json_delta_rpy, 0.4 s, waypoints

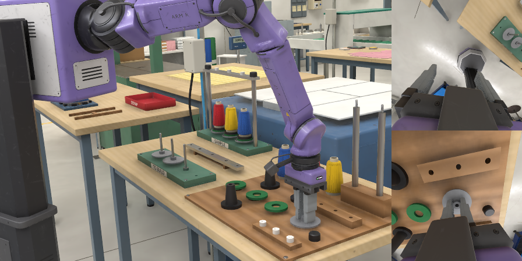R 267 -609 21, 0 0 -100, -42 -91 0, 19. L 360 329 364, 0 0 -100, 0 -100 0, 94. Base. Camera -784 -1088 534, 77 58 -25, 59 -81 -6

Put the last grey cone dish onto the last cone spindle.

{"right": {"position": {"x": 42.3, "y": 125.2, "z": 69.0}, "rotation": {"roll": 0.2, "pitch": 0.3, "yaw": 0.0}, "grip": 0.14}, "left": {"position": {"x": 0.1, "y": 0.5, "z": -0.1}}, "base": {"forward": -0.2, "left": 0.0, "turn_left": 0.0}}
